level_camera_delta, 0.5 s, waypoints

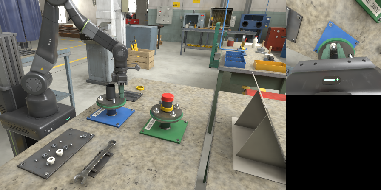R -104 408 933, 0 100 0, 27 0 -96, 22. Base. Camera 523, 1 40 92, 100 -3 0

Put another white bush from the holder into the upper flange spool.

R500501500500482500510 B500500500
